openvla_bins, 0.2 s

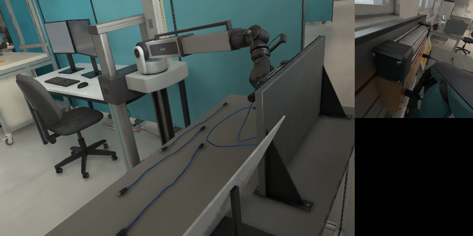R 336 -84 975, 51 86 8, -60 42 -68, 0, tips 17 37 104, 19 57 103, 7 33 78, -9 29 71, -16 30 61. Base. Camera 592, -15 -90 -42

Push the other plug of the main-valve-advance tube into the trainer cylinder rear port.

129 128 128 128 128 128 0 128 128 127 128 128 128 128 127 125 128 128 125 128 129 127 128 128 128
